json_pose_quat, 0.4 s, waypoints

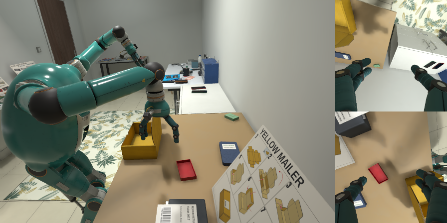R 520 -363 995, 0 0 -100, -91 42 0, 108, tips 0 -63 146, 12 62 146, -12 62 147. L 457 273 1153, 49 0 -87, -2 100 -1, 88, tips 0 53 145, 12 -52 146, -12 -52 147. Base. Camera 518 -976 1357, 6 92 -39, 99 -9 -7
{"right": {"position": [0.520, -0.363, 0.995], "rotation": [0.000, -0.538, 0.843, 0.002], "gripper": 0.108, "thumb": [0.000, -0.063, 0.146], "index": [0.012, 0.062, 0.146], "middle": [-0.012, 0.062, 0.147]}, "left": {"position": [0.457, 0.273, 1.153], "rotation": [0.253, -0.009, 0.967, -0.002], "gripper": 0.088, "thumb": [0.000, 0.053, 0.145], "index": [0.012, -0.052, 0.146], "middle": [-0.012, -0.052, 0.147]}, "base": [0.000, 0.000, 0.000]}

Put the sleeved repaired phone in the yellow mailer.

{"right": {"position": [0.520, -0.362, 0.996], "rotation": [0.000, -0.538, 0.843, 0.004], "gripper": 0.109, "middle": [-0.012, 0.063, 0.147]}, "left": {"rotation": [0.250, -0.010, 0.968, -0.004], "index": [0.012, -0.052, 0.147]}, "base": [0.084, -0.060, 0.101]}
